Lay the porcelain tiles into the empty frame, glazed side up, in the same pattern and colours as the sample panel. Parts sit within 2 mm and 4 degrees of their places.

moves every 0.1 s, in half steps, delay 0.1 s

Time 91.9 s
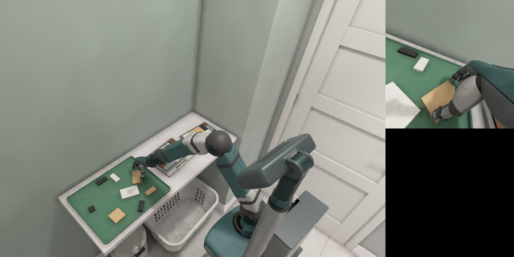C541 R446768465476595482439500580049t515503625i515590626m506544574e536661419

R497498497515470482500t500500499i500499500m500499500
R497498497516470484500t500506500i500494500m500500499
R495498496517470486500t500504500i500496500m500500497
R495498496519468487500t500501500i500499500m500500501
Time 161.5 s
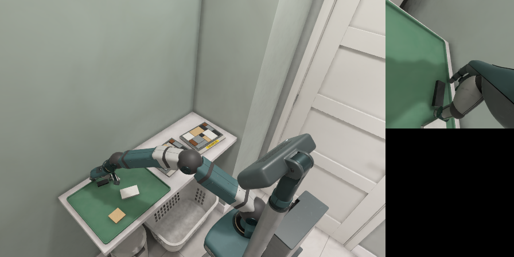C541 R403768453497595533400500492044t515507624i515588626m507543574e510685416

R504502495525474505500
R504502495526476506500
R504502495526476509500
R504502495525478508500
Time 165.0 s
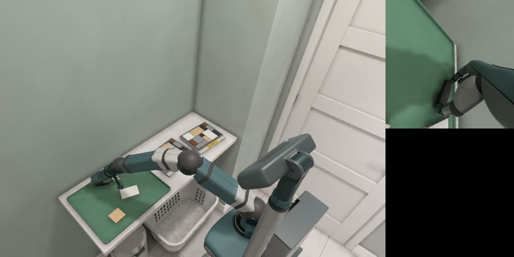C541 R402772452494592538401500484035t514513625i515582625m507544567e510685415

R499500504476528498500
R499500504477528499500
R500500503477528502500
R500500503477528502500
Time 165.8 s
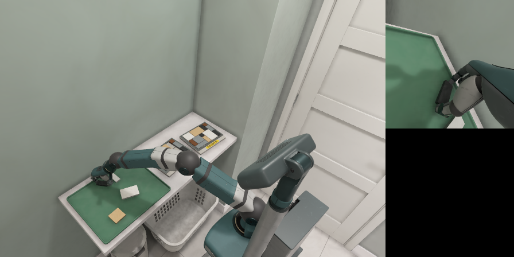C541 R402772452502600506403500525035t515513625i515582625m507544567e509689417

R503502503481530507500
R502502501484526507500
R500498500496506502500
R500494497511482496500
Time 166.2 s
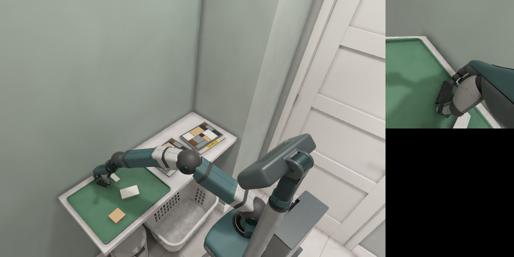C541 R403772452497600493410500543035t515513625i515582625m507544567e509688418

R498492496519470493500
R498490496521468494500
R500492497522470495500
R503488500519472495500
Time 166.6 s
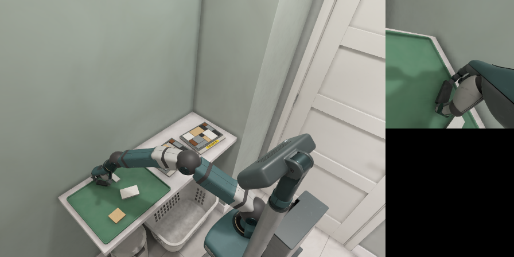C541 R403771452502600507403500524035t515513625i515582625m507544567e509688417

R521474515513486497500
R542460535506500499500
R562458554502510501500
R574468564500514503500
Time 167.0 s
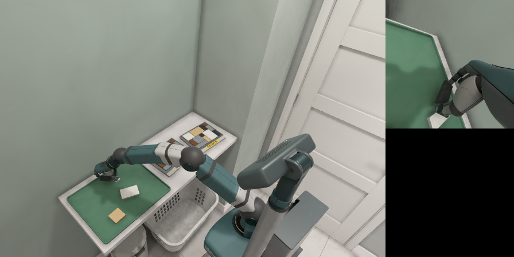C541 R408765457502599515401499517035t515513625i515582625m507544567e513682417

R579480571499516502500
R584484575500518500500
R584488575500518500500
R584490575502518501500
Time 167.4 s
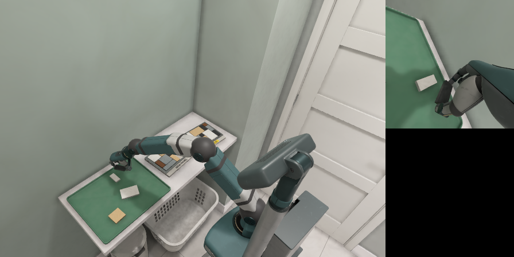C541 R425760471502599515404498529035t515513625i515582625m507544567e522673421

R584494575502518501500
R585494576500520500500
R584496575500520500500
R585498576502520501500
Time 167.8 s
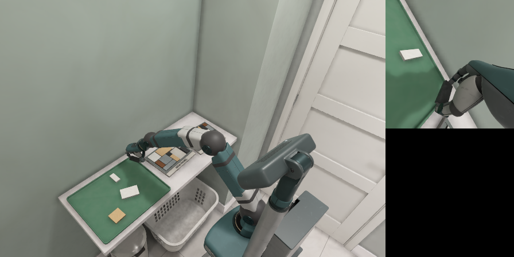C541 R442759486503599515409497542035t515513625i515582625m507544567e531667425

R585500576502520501500t499505499
R585500576502520501500
R585504576502520501500
R585506576502520501500
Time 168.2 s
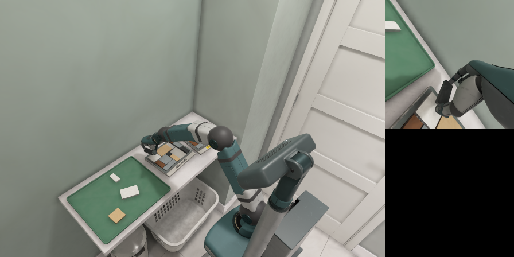C541 R460759501504599515416495554035t514513624i515582625m507544567e539664429

R584508575502520501500
R584510575502520501500
R579514568500518500500
R568518559500516500500
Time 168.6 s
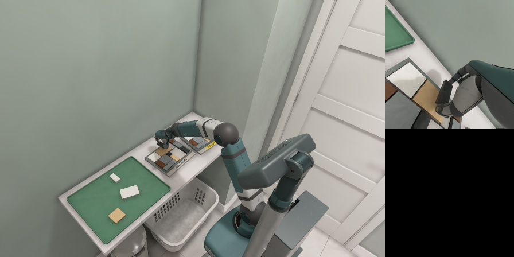C541 R476761516505599515425494566035t514513624i515582625m507544567e545663434

R548522542502512501500
R531522526
R514512512
R506504505
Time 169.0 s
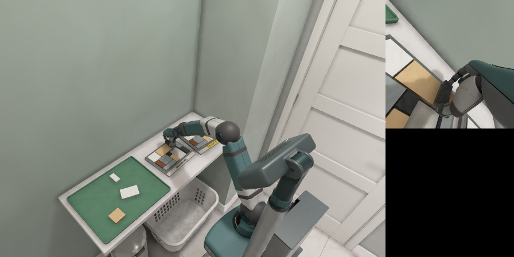C541 R485765524505599515430493571035t514513624i515582625m507544567e547665438

R503500503500500500500
hold
R500500500
R501506498
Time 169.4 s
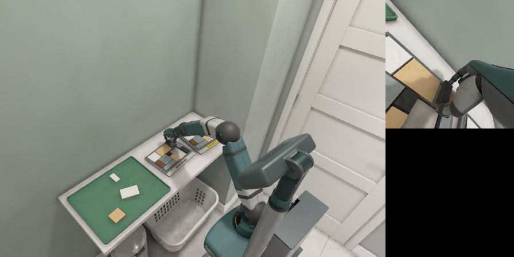C541 R485766524505599515430493571035t514513624i515582625m507544567e547665439

R503512497
R501514498
R501512498
R500508500
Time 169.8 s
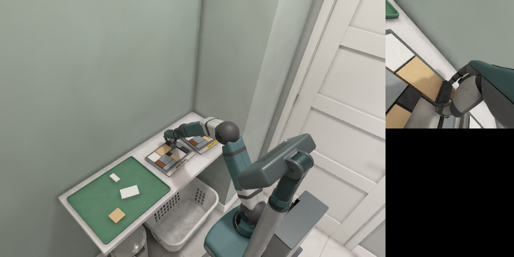C541 R486768524505599515430493571035t514513624i515582625m507544567e547666439

hold
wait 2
Rt500502500i500498500
R500498500498500499500t500501500i500499500
Rt500498500i500502500
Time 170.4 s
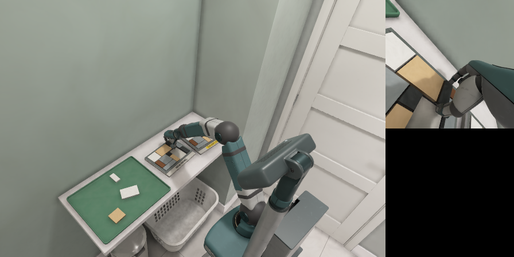C541 R486769524505599515430493571035t514513624i515582625m507544567e546666439

R500494500498500499500t500496500i500504500
R497480495498498499500t500488500i500511500m500500502
R492464485501494498500t501481500i500520499m500499504
R476462454504484495500t501485500i500516499m500499505
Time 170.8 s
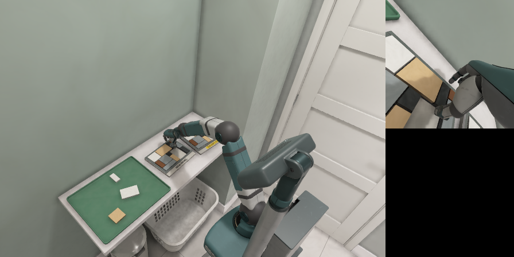C541 R485766523506599514429495570046t514506624i515590626m507544568e547666439

R461470426506474492500t501488499m500500504
R451480409509466489500m500500503
R447486407510466491500t500497500
R447492407509466492500
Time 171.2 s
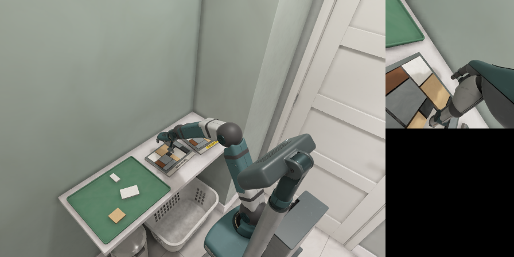C541 R477760508509597521416496555067t515491624i515603625m507544573e547660431

R449494408511466493500
R449496408511464493500
R450498407511466493500
R451500409512466495500
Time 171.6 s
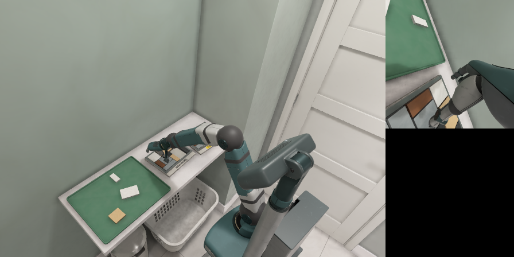C541 R467759490507595531405497532067t515491624i515603624m507543574e546657422

R452504411512466495500
R452504411514466496500
R453506409514466499500
R455506410514466499500
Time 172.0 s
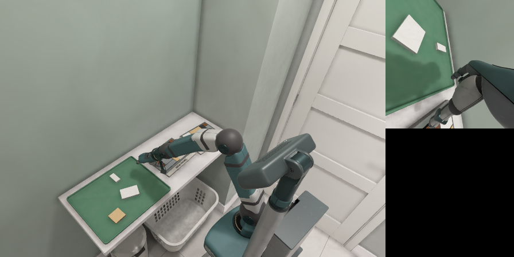C541 R457759472501591542400498507067t515491624i515603624m507543574e544655415

R455510413514466499500
R457512414516466500500
R458516416516468503500
R458520416516468503500
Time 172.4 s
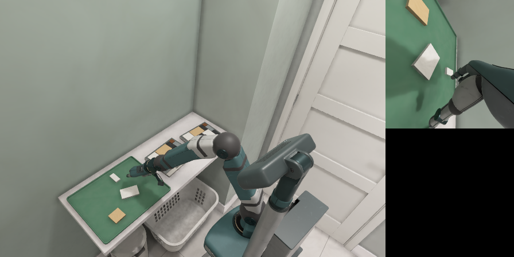C541 R448761455490585551402499482067t515491624i515603624m507543574e541655410

R461526418516470503500
R468532435513476503500
R479532456510484503500
R488520477506492502500
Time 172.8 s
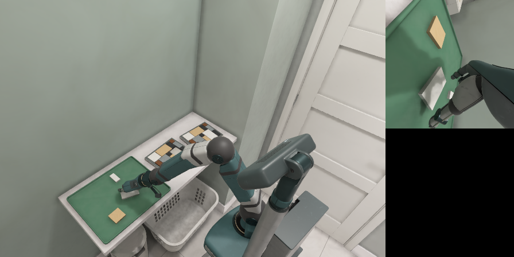C541 R440766441478579557407500463067t515491624i515603624m507543574e536658407

R498508490
hold
R501500498500500500500
hold
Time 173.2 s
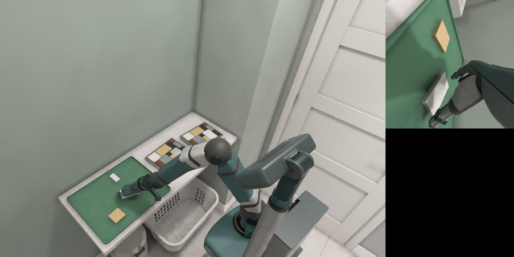C541 R440768439476578558408500461067t515491624i515603624m507543574e534659406

R498508499
R498518499
R500522500
R501518498
R501508498
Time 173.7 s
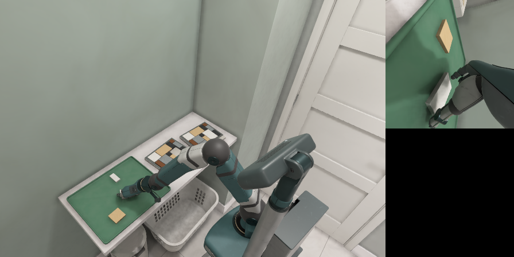C541 R439771439476578557408500461067t515491624i515603624m507543574e532660407

hold
hold
Rt500512501i500492501
hold
Rt500510500i500493501
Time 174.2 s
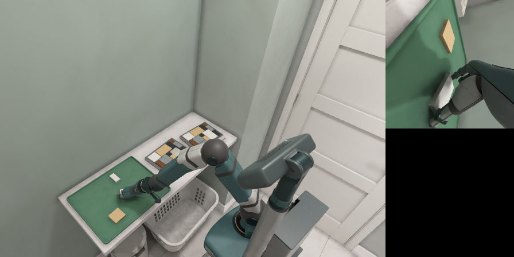C541 R439772439476578557408500461065t515493624i515601625m507543574e531661407

Rt500498500i500498501
Rt500501501i500493502m500500499
Rt500502501m500500497
Rt500505501
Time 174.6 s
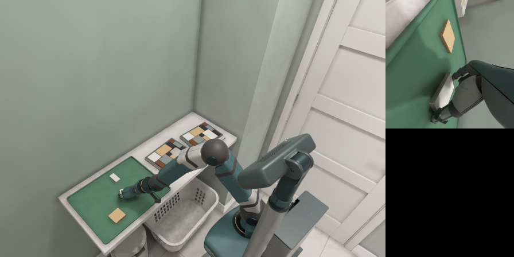C541 R439772439476578557408500461058t515497625i515597626m507543574e531661407

Rt500506501i501496500m500500497
Rm500500497
Rm500500497
R499500502494506498500i500496501m500500497
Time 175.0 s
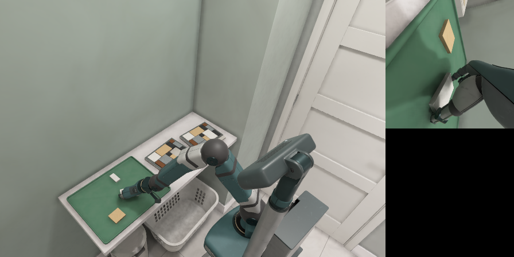C541 R439772439476578557408500461058t515497625i515595626m507543570e531661407

R497498503482514493500
R496498505474522491500m500501498
R496498505472524493500
R498498506472526493500
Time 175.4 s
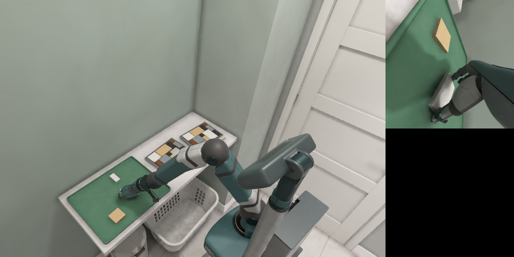C541 R439772439484585550405500469058t515497625i515596626m507544567e531661407

R498498506474526494500
R498498506474528497500
R498500506474528497500
R498500506476528498500
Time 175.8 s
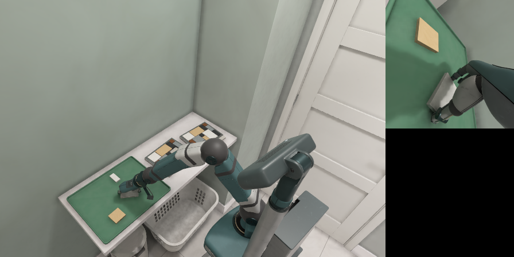C541 R439772439495594535401500488058t514497625i515596626m507544566e531661408

R499500504477530499500
R499500504477530502500
R499500507477530502500
R499500507479530503500
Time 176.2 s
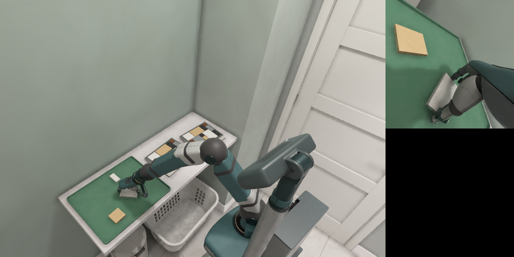C541 R439772439501598518400500509058t514497625i515596626m507544566e530662409

R501500506478532505500t503505501m500500499
R502498504487518503500
R502496501504494498500
R500492497518476497500
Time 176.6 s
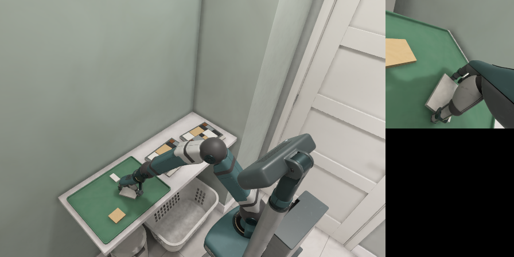C541 R439772440501600504404500528058t515498625i515596626m507544565e530662410

R499490494521470497500
R501484498521472497500t499505500
R505478504517478498500
R520468519511490499500
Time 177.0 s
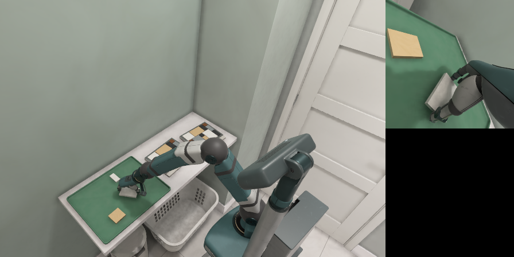C541 R439770440502598518401500510058t517498625i515596626m507544565e531661409

R543460546506506499500
R559460570502516501500
R567470582502520501500
R567480585500522500500
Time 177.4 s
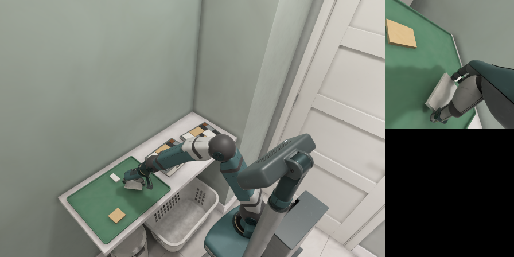C541 R447763448502597523401499511058t516498625i515596626m507544565e539657410

R570484587500522500500
R572490589500524500500
R572492589502524501500
R572496589502522501500
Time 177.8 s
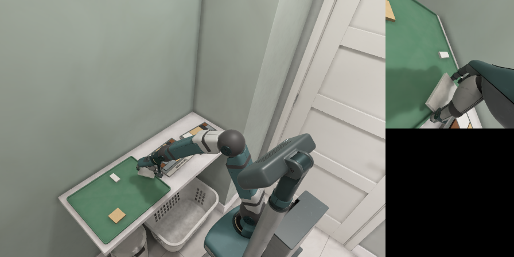C541 R461759465505597522404499527058t516498625i515596626m507544565e546654413

R572496589502522501500
R572498589500524500500
R575502588500524500500
R575506588502524501500
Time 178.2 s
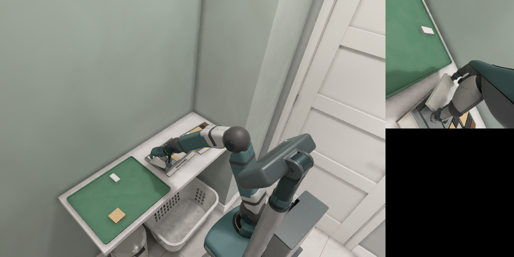C541 R475759483508597521409498542058t516498625i515596626m507544565e551653417

R573508587502522501500
R569512583500520500500
R564518577500518500500t499505501
R551522561502514501500
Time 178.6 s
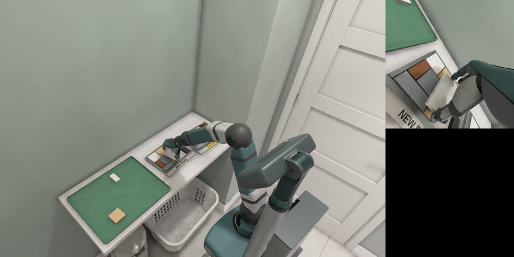C541 R490761500510597520418497557058t516498625i515596626m507544565e554654423

R535522539502510501500
R519518521
hold
hold
